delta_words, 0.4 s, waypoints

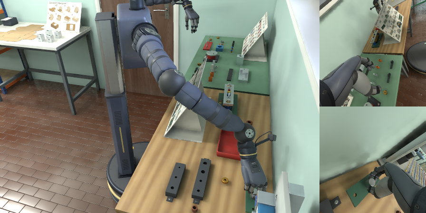R 314 800 606, 0 100 0, 21 0 -98, 16, tips 15 31 124, 25 62 126, 6 61 125, -10 42 56, -22 41 51. L 188 578 1769, 0 100 0, -45 0 89, 57, tips 15 -11 124, 24 -82 125, 6 -83 126, -10 -40 66, -21 -40 59. Base. Camera 1672, -2 56 83, 100 4 0

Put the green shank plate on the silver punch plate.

R up 8 away 2 tipaway 0 close 15t503524491i497486495m500491495r500501499l501500500 L right 0 close 1t500500500i500500500m500500500r500500500l500500500 B500500500
